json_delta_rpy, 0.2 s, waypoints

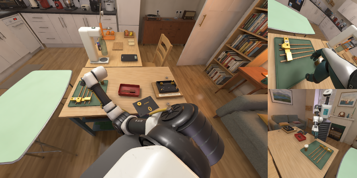R 597 -190 897, 6 0 -100, 100 4 6, 55, tips 15 12 125, 24 82 126, 7 82 126, -10 40 66, -21 39 59. Base. Head -45 48. Camera 70 -58 1428, 44 -47 -77, -71 -71 3

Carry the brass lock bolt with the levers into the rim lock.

{"arm": {"position": {"x": 20.2, "y": 59.1, "z": -2.9}, "rotation": {"roll": 0.2, "pitch": -1.3, "yaw": 31.6}, "grip": 0.58, "thumb": {"thumb_x": 0.1, "thumb_y": -0.3, "thumb_z": 0.0}, "index": {"index_x": 0.0, "index_y": 0.2, "index_z": 0.0}, "middle": {"middle_x": 0.0, "middle_y": 0.1, "middle_z": 0.0}, "ring": {"ring_x": -0.1, "ring_y": 0.9, "ring_z": -0.6}, "little": {"little_x": 0.2, "little_y": 0.0, "little_z": 0.0}}, "base": {"forward": 0.1, "left": 0.2, "turn_left": 0.0}, "head": {"pan": -0.1, "tilt": 0.0}}
